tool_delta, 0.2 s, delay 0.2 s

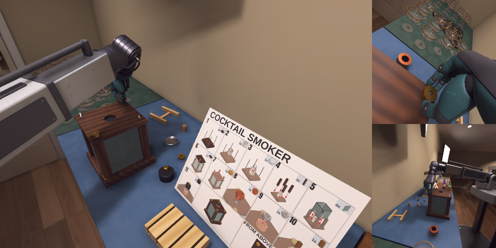R -259 377 733, 1 100 0, -60 0 80, 24, tips 15 26 122, 23 66 123, 6 65 123, -8 32 78, -19 32 71. Base. Camera 1457, -1 56 83, 100 2 0

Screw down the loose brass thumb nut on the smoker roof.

R500500500501500581482t502515496i499495499m500495498r500499495l502499495 B500500500
